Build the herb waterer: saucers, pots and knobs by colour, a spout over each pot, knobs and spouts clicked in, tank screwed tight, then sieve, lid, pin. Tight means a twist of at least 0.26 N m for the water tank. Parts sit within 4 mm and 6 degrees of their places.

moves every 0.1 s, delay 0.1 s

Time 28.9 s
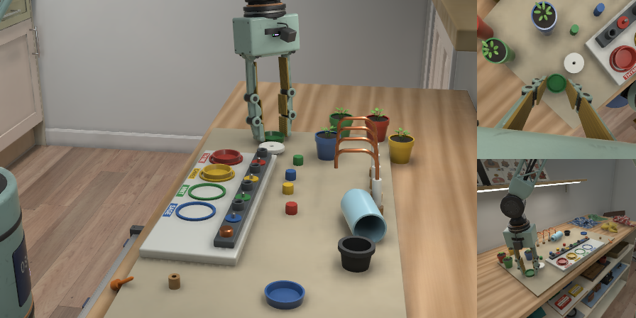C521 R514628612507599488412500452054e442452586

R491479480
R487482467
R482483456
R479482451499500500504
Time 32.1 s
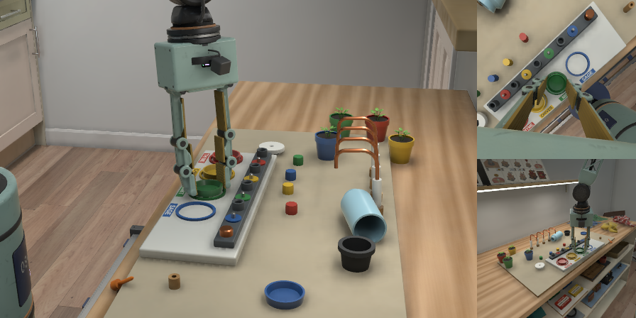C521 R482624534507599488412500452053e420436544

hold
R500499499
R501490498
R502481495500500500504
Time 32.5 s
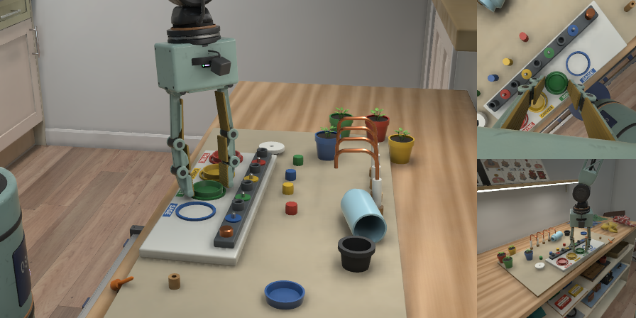C521 R482624534506599488412500452065e419436544

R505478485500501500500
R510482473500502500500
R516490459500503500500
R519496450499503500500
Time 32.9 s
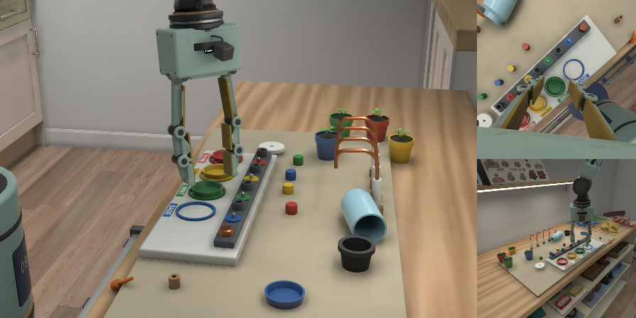C521 R485616526507599489411501454069e414434539

R522501444499504500500
R521500444498504500500
R520500444498504500500
R521500444497503500500
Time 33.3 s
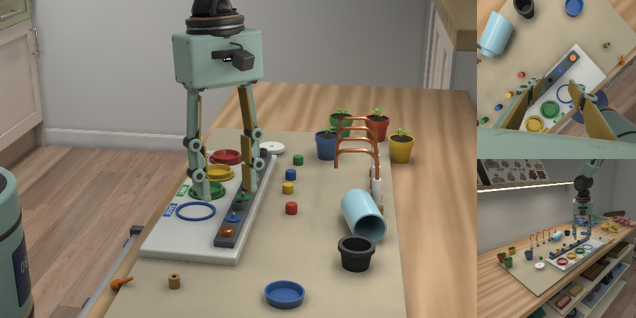C521 R492615507506599490410501457069e419436531

R521500443497503499500
R521500444497504499500
R520500444497504499500
R521500445497504499500
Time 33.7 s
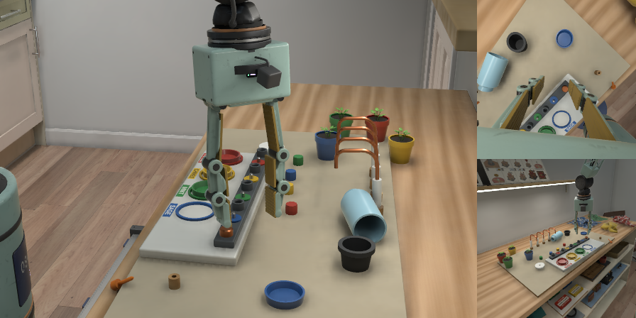C521 R500615484505599490408501462069e426440520

R520501446497504500500
R519501450497503500500
R515505461498502499500
R509509473498502499500
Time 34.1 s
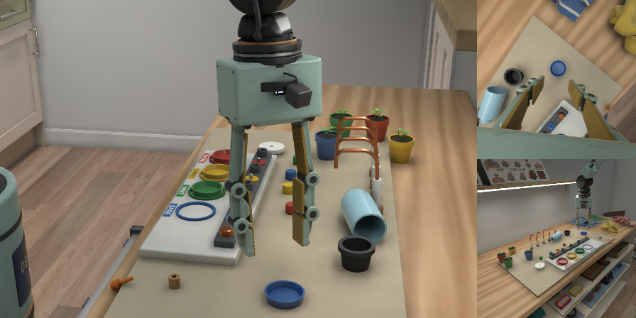C521 R510615460504599489406500466069e434447506

R505513486
R502513495
R500509500
R500504500498500499500
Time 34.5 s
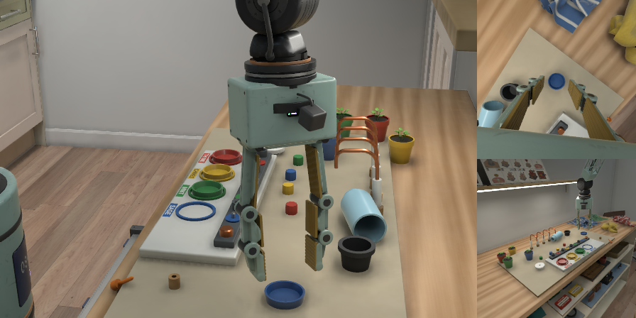C521 R511620455504599488405500468069e438449503

hold
R500500500
hold
hold
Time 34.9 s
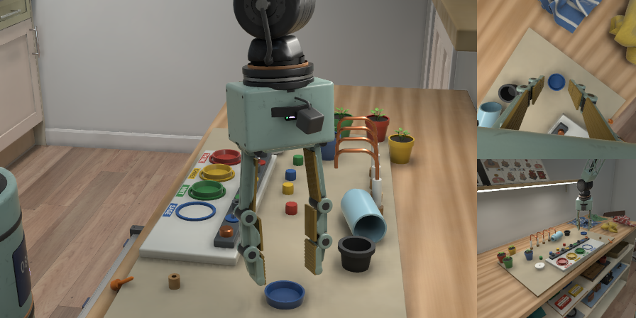C521 R511621455505599487405500468069e438449503

R500509500
R500517500
R500520500
R499514500500500500480
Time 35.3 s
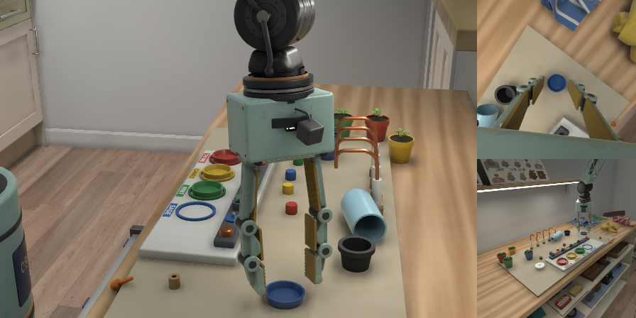C521 R511625455504599487405500468069e440450502

R499508500
R499504500
hold
hold
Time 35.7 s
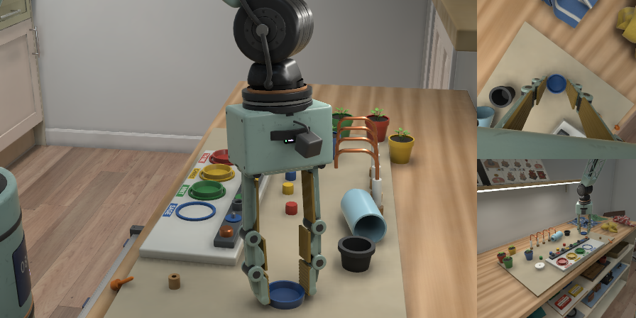C521 R511628455505599487405500468054e442452501

hold
R500501500500500500494
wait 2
R499493502
R497484506
R491478517
R484479528
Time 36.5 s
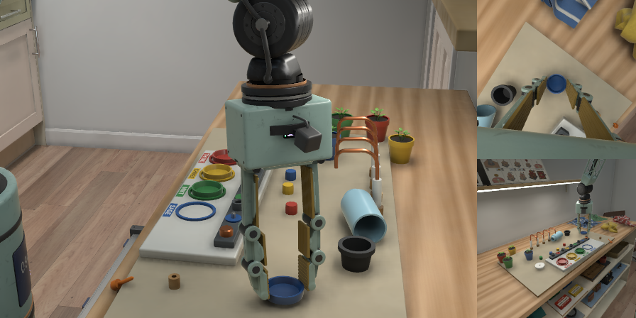C521 R510624457505599487405500468054e438449505

R479480537
R475481543
R474483546
R473486547
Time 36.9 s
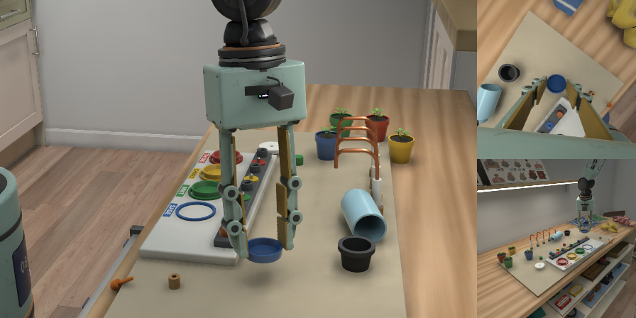C521 R501616472506599485405501468054e426440517

R473490547
R472495548
R472500548
R473504548
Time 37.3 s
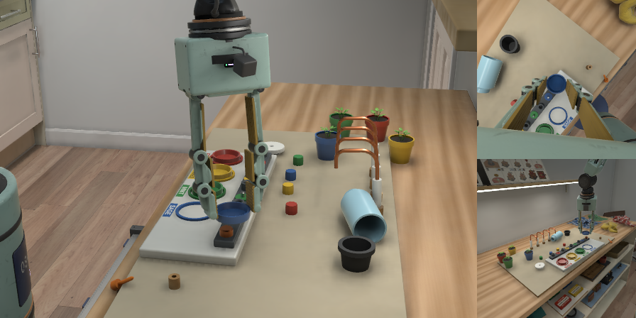C521 R490612492506599485405501468054e415435528

R474506546
R476507542
R482510533
R488514522
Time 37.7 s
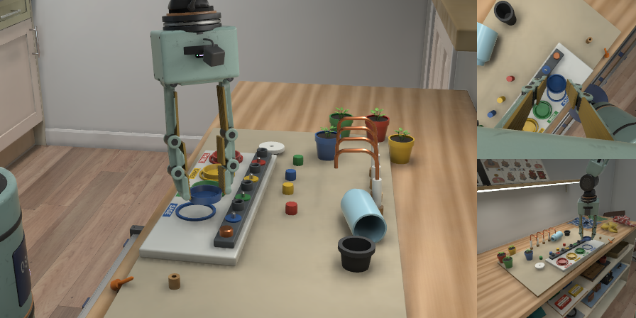C521 R480614510506599485405501468054e410433535

R494515511
R498513504
R500509500
hold
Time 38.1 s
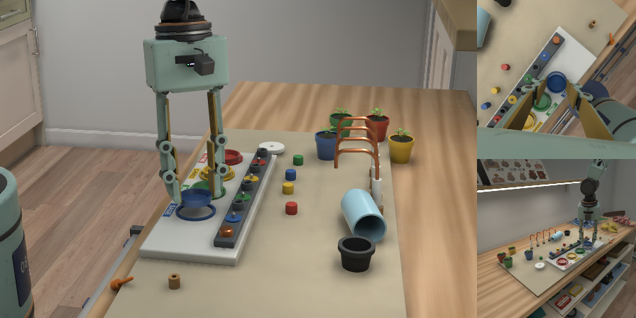C521 R478620514504599487405500468054e415434535

hold
R500500500
hold
hold
R500504500
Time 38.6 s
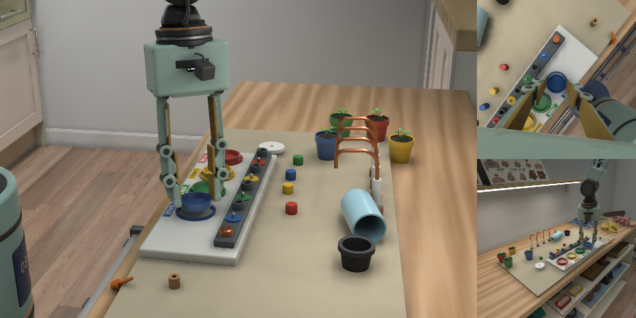C521 R478621514505599487405500468054e415434535

R500508500
R500510500
R499507500
R500504500
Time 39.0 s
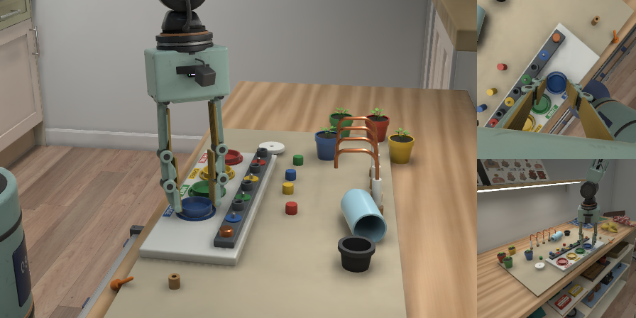C521 R478623514504599487405500468054e418436534

hold
hold
R500500500
hold
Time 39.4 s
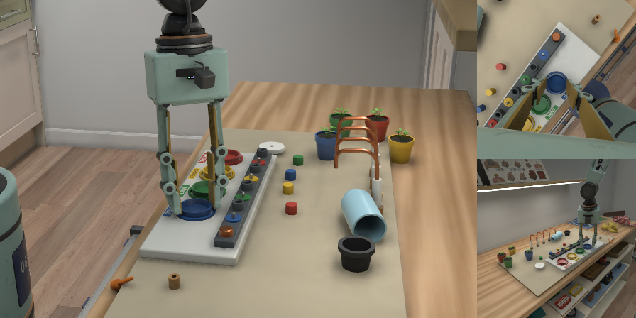C521 R478624514504599487405500468054e419436534

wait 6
R500500500500500500510
hold
hold
hold
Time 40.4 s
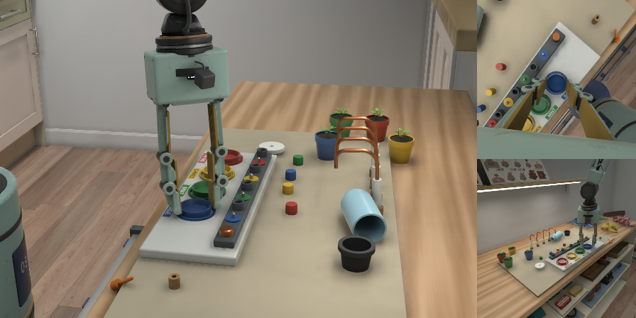C521 R478624514504599487405500468060e419436534

hold
hold
R500498500
R500490500
R500479500
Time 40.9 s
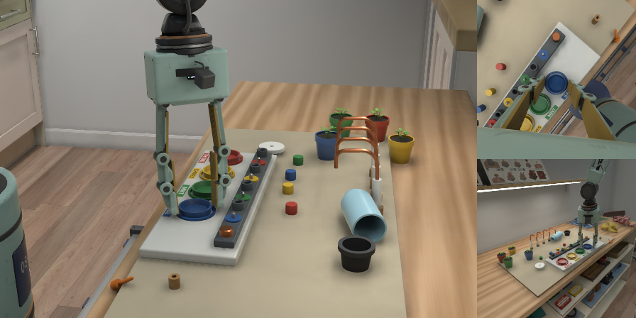C521 R478623514504599487405500468065e417435535

R499463500
R501451501
R505446504500499500500
R513452509499497500500
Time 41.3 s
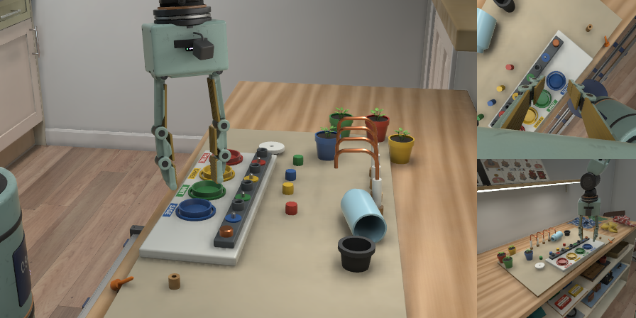C521 R478607515505599487405501468065e399430538

R525465518499495500500
R537477527498493499500
R545488532498492499500
R547493535498491498500
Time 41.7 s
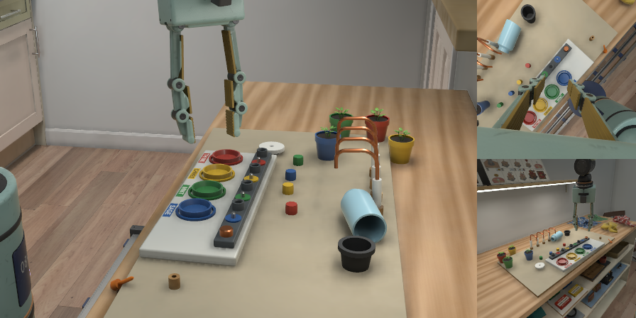C521 R489593523507599485408501460065e398429542

R548497535498490497500
R548498535498490497500
R548498535499490497500
R548499536499490496500
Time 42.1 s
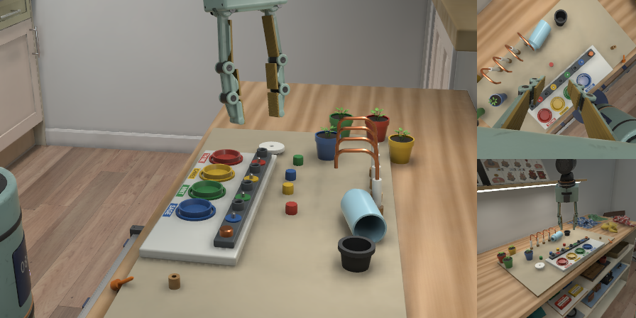C521 R508591537511598481414500449065e410433547

R548500536499490496500
R548503536499490496500
R549505535499490496500
R547506535498490496500
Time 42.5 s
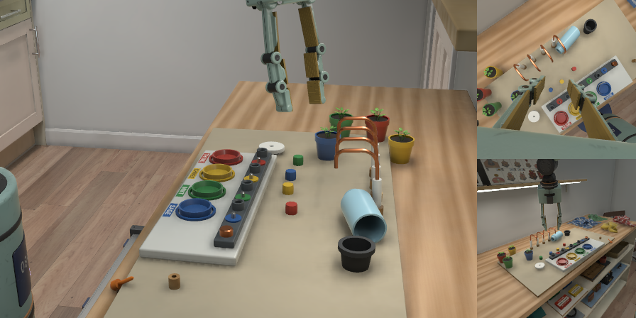C521 R528591551516597480422500438065e424438554

R547507535498490496500
R548509535499490496500
R548511535499490496500
R548512535499490496500
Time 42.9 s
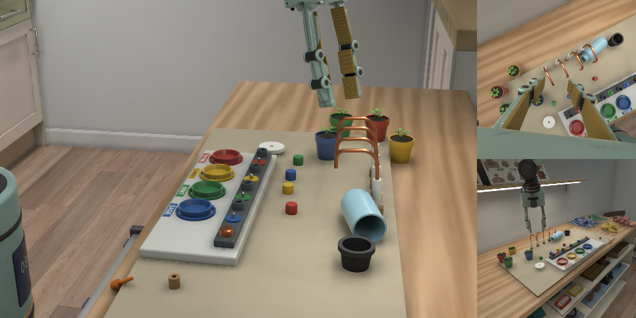C521 R547593565521596480431500428065e438445561

R548513536498490495500
R547512535498490495500
R545514535498490495500
R542516530499491496500
